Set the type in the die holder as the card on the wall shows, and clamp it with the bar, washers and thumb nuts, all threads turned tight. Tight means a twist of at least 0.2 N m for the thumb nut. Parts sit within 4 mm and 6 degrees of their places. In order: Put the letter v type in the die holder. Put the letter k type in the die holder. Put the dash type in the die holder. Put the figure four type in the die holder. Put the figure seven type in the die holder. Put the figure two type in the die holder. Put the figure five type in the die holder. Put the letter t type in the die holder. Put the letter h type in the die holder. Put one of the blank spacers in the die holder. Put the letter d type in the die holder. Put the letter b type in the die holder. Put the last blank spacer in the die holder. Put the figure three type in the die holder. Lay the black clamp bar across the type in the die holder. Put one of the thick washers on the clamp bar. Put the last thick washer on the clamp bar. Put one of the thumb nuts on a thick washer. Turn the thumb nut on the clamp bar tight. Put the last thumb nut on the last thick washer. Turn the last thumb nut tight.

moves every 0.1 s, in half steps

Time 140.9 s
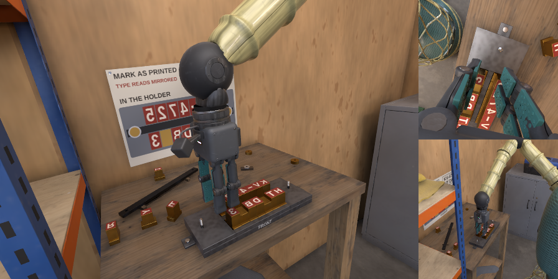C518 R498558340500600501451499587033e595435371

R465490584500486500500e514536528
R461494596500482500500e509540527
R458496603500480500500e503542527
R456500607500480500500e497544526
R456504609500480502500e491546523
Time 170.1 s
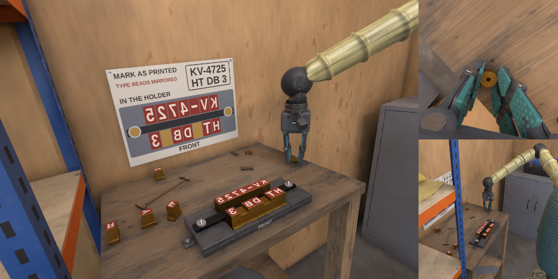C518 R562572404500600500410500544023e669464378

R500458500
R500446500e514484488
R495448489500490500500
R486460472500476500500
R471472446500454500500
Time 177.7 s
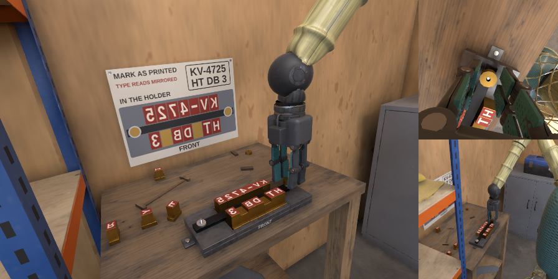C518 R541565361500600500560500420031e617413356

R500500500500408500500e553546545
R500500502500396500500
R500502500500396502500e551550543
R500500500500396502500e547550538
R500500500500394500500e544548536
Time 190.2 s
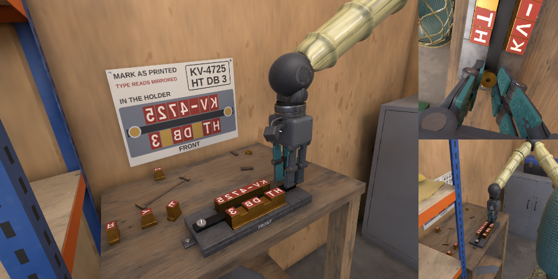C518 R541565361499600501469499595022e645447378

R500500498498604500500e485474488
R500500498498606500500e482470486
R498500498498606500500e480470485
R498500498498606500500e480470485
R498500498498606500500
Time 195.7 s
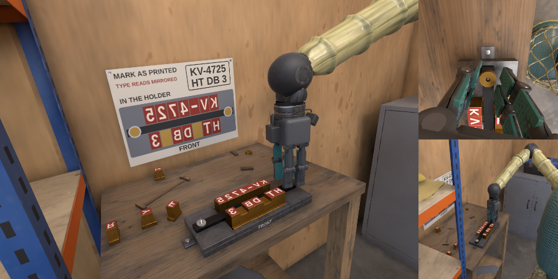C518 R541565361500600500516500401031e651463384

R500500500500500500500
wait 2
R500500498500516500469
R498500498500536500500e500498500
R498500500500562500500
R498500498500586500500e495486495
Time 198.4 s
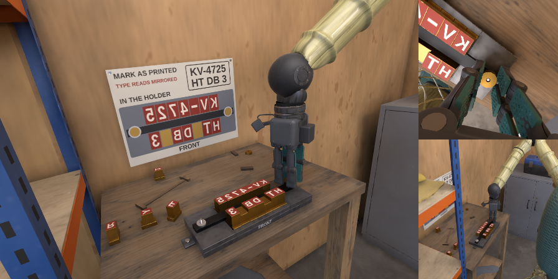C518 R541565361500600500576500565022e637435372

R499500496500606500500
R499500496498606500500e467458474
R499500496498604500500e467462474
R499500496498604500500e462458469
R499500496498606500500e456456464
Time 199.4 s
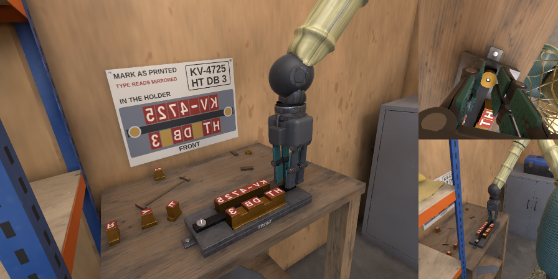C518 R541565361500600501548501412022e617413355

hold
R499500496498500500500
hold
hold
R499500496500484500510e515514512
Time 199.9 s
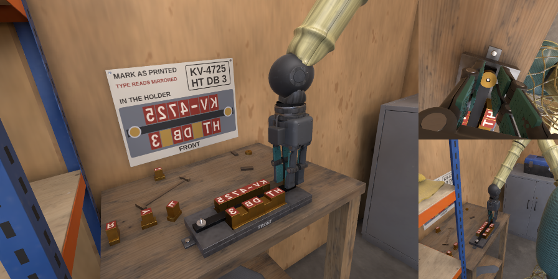C518 R541565361500600501546501411023e616412355

R499500496500464500509
R498500498498434500500
R500500500500408500500e551546545
R500500502500396500500
R500500500500396500500e547550540
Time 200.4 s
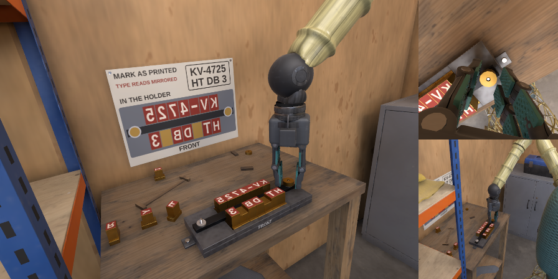C518 R541565361500600500594500467031e626422363

R498500500500396500500
R500500500500396500500e540546533
R500500500500396500500
R500500500500396502500e533542526
R498498500500394502500e531542524
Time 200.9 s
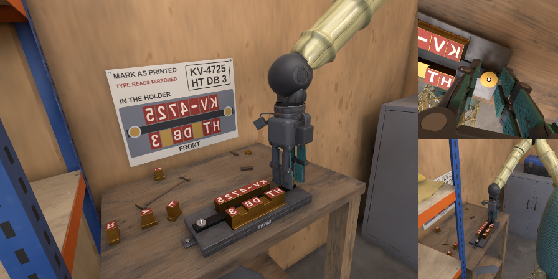C518 R541565361500600500580500560031e637434372

R500500498502394500500e525540521
R500502500502396500500
R500500500500396500500e520534517
R498498498500394500500
R500500500500396500500e518532516
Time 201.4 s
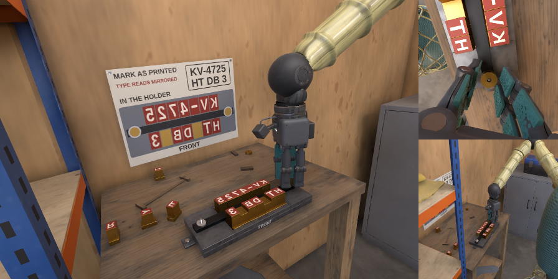C518 R541565361500600500492500600031e642443377

R500500500500396500500
R500502500500396502500e517530512
R500500498502394502500e515528510
R500500500502396500500e513528512
R498498500500396500500
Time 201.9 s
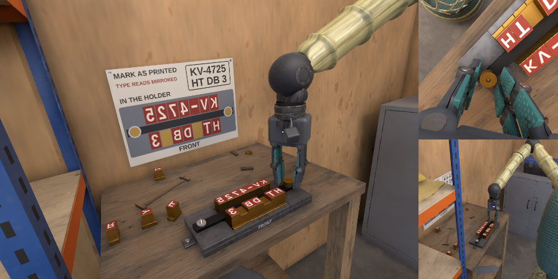C518 R541565361500600500413500549031e647451380

R498500500500396500500e511524509
R500500500502396500500
R502502498500396500500e511526509
R500500498500394500500
R500500500500394500500e509522507
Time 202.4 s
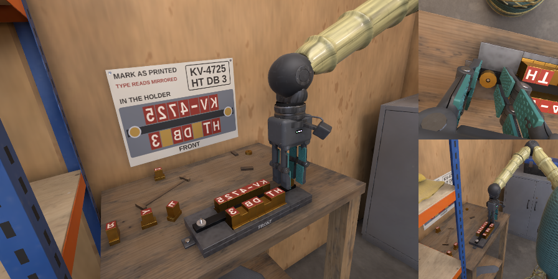C518 R541565361500600500412500453031e649457382

R498500500500396500500
R498500500500396502500e509518505
R500498500500396502500e511522506
R500500500500398500500
R500500500502414500500e503516504
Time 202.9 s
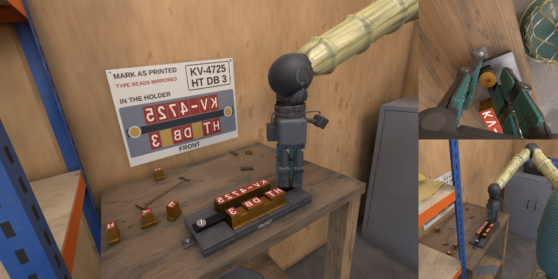C518 R541565361500600500488500401031e651462384

R498500500502434500500
R500500498500464500500
hold
hold
R498500500500500500500
hold
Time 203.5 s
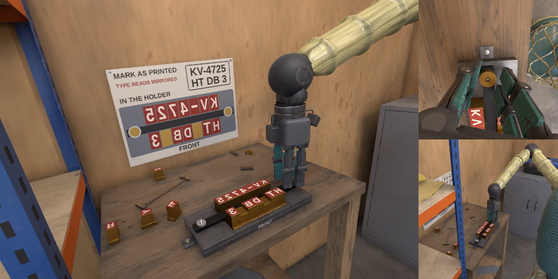C518 R541565361500600500511500401031e651464384

R500500500500502500469
R500500500500516500500
R500500500500534500500e498498500
R498500498500562500500
R498500498500588500500e494490497
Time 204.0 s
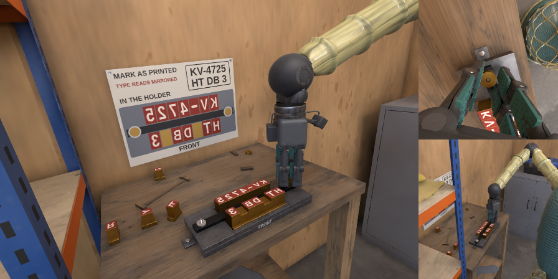C518 R541565361500600500476500403022e651463384

R498500498498598500500
R500500498498600500500e495482493
R498500498500602500500e493482495
R498500498500600500500
R498500498498600500500e493482495
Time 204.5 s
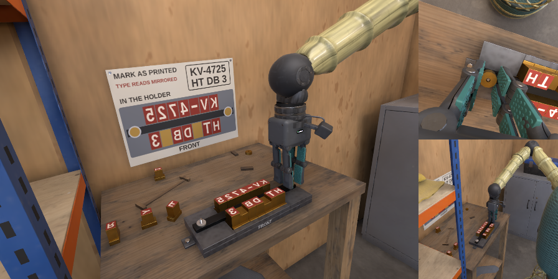C518 R541565361500600501407500463022e649458382

R498500498498600500500
R498500498498602500500e493482493
R498500498500604500500
R498500498500604500500e491480493
R498500498498606500500
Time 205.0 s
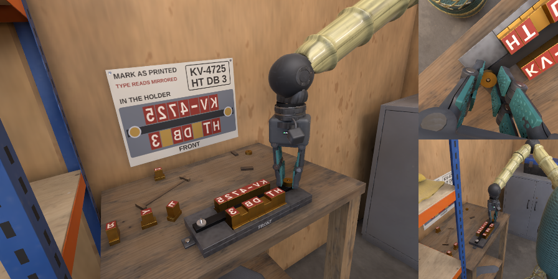C518 R541565361500600501418499557022e647452380

R498500498498606500500e487478490
R498500498498604498500
R498500498498606498500e485474490
R498500498498606500500
R498500498500606500500e485472488
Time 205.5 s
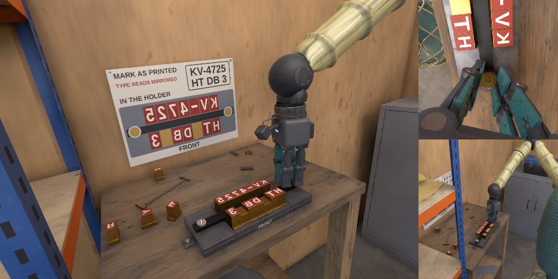C518 R541565361499600500502500600022e643445377

R498500498500606500500
R498500498498606500500e482470486
R498500498498606500500e480470485
R498500498498604500500
R498500498498606500500e475464479
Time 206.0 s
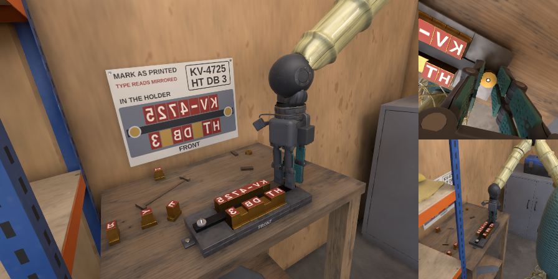C518 R541565361499600500585500553022e638436373

R498500498498606498500e474466481
R498500498498606500500
R498500498500606500500e465456471
R498498498500606498500
R498498498498596500500e462460469
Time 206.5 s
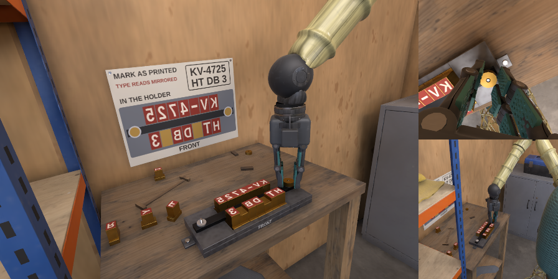C518 R541565361500600500591500459023e629425365

R498498498500578500500e469468474
R498498498500552500500
hold
R498498498500508500500
hold
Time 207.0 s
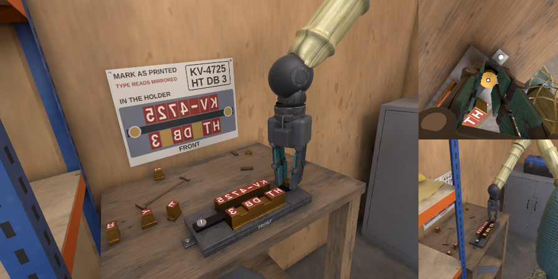C518 R541565361500600500575500434022e624420362

R498498498500502500514
hold
hold
hold
hold
R500488500
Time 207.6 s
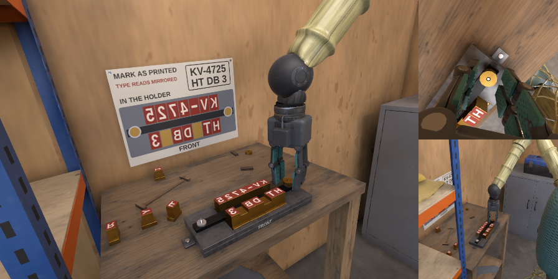C518 R541565361500600500575500433036e624419361

R500468500
R499462508500492500500e535498496
R495472520500480500500e537514511
R493486541500462500500e535532525
R488490561500442500500e538546537
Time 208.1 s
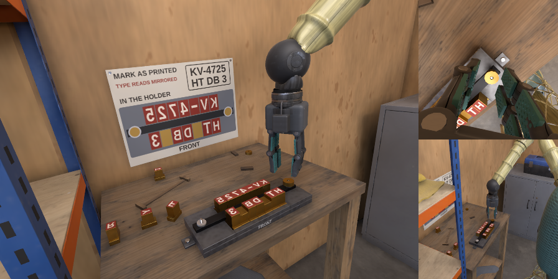C518 R540558366500600500584500446036e632422363

R486490575500428500500e537558543
R487494583500420500500e533562543
R485498587500416500500e527564542
R485498587502414500500e519560539
R485500587502414500500e514556534
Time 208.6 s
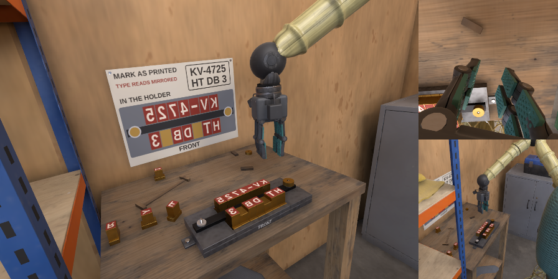C518 R537556388500600500598500517036e640438374

R485502587502416502500e506556531
R485504587502416502500e502556531
R485504587502414500500e496554530
R485506587502416500500e490552527
R485510587502416500500e487550524
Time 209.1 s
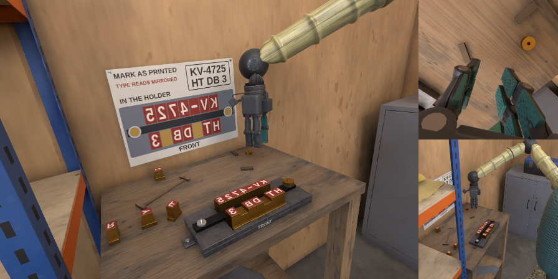C518 R533558412500600499556500583036e640454382

R485512583502418500500e485550524
R484512577502424502500
R488514563502438502500
R490516543502456500500
R495512524504474501500
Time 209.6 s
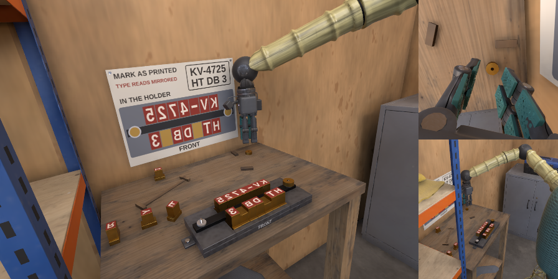C518 R530561431500600499497501600036e636465388

R497506508
R498500500502498500500
R498498498
hold
hold
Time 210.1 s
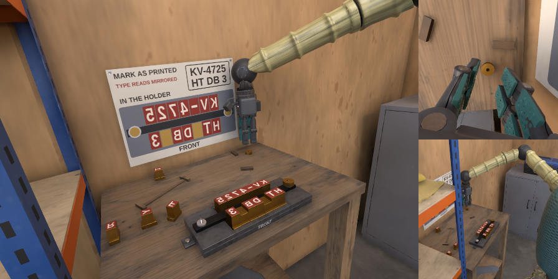C518 R530562432500600500492500600036e635465388

R500520500e501518506
R502542500
R502550500
R500540500
R500524498
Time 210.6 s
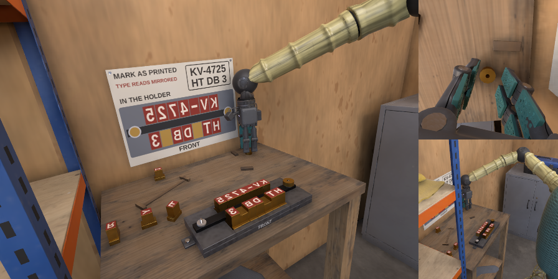C518 R530571432500600500492500600036e634470389

R500514498
R500508500
hold
hold
hold
hold
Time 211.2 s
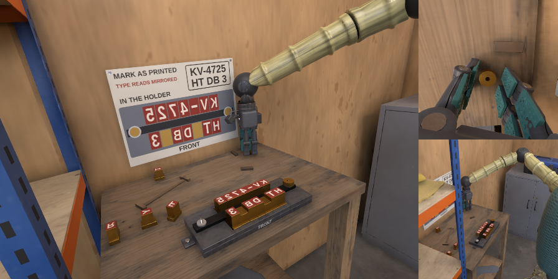C518 R530573432500600500492500600036e634470390

R498500498500500500464
hold
hold
R500498500
R500496500
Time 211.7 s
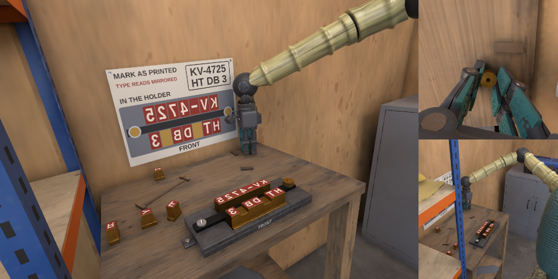C518 R530573432500600500492500600022e634470390

R500484500
R500468500
R500450498e511484493
R499444496500498500500
R492458483500488500500
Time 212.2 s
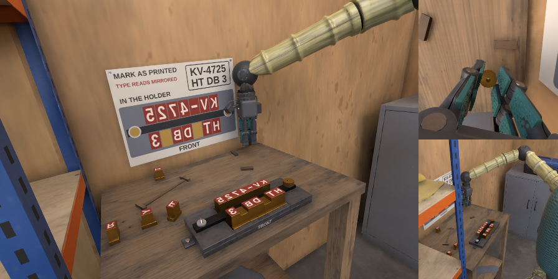C518 R530563432500600501491499600022e636467388

R484474466500476500500
R474484440500460500500
R464486419500444500500e490494499
R458488402500434500500e486496500
R455490395500428500500e478496501
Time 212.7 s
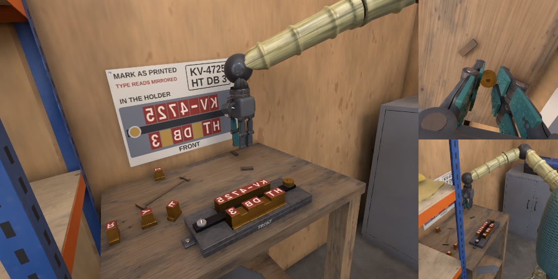C518 R521559412500600501446499584022e634463387

R453492393498426500500e471498502
R455492395498428500500e467498502
R455494395500428500500e464498501
R455496395500428500500e457500503
R453496395500428500500e451500502
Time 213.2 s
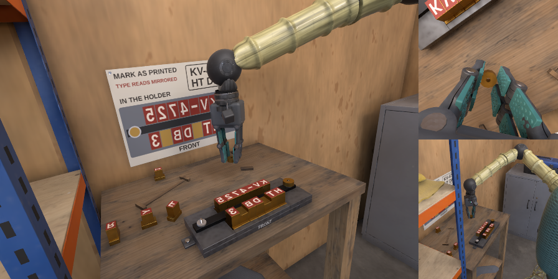C518 R509557383500600501404500529022e624462388

R453496395498426500500e447502501
R455500395498428500500e442502498
R455500395498428502500e440506498
R455502395500428502500e436510498
R455504395500428500500e430510497
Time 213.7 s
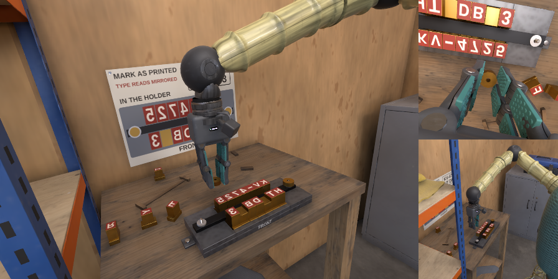C518 R496558354500600501408500461022e608463387

R456504402500432500500e428508493
R461506410498438500500e434514493
R471510432498454500500
R482512455498470502500
R491506479500484502500
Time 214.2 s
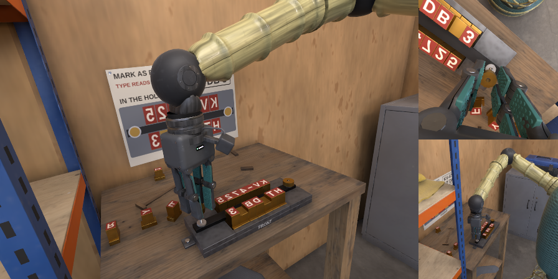C518 R487560336500600500433500425022e592465386

hold
R500500500
hold
hold
hold
R502506498
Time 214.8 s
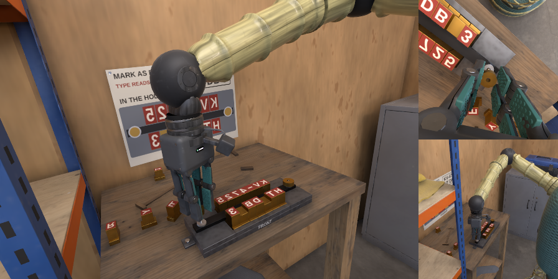C518 R487560335499600500434500425022e591465386

R504512499
R504512497
R502510496
R502508496
R502504498500498500500
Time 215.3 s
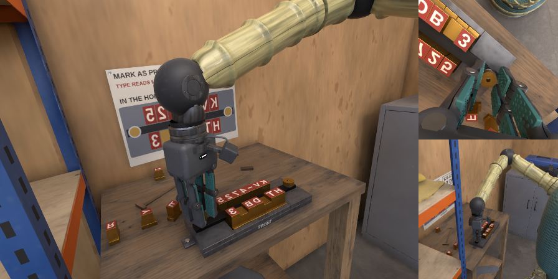C518 R488563335499600500434500425022e591466386

R502502500500488500500e503510504
R500502500500478500500
R498500500500464500500
R498500502500450500500e499516504
R500500502500440500500
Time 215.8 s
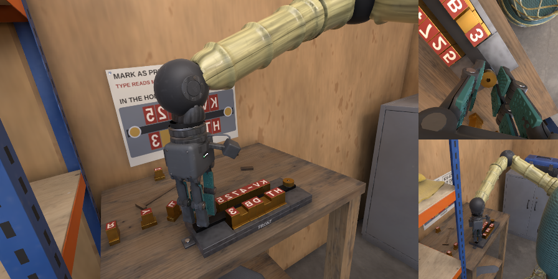C518 R488563335499600500462500407022e591469387

R502502502500434500500e503520506
R502504500500428500500
R500506500500426500500e499522506
R500506500500438500500
R500506502500454500500e499516504
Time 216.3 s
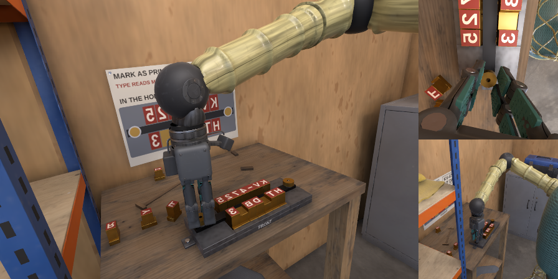C518 R488564335500600499523499403022e592474388

R500502502502474500500
hold
hold
R502502500500516500500
R502502498500536500500e498494498
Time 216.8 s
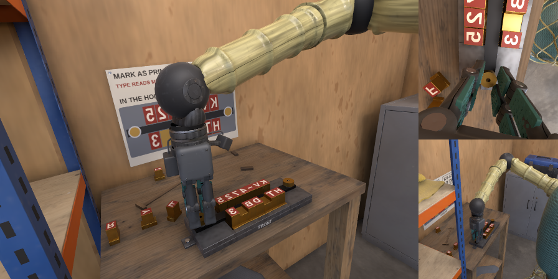C518 R488564335499600500522500403022e592475389

R502502498500564498500e495490495
R502502498500590498500e495482493
R502502498500602498500e493476491
R502502498498604498500e495476491
R502502498498604498500e495476491
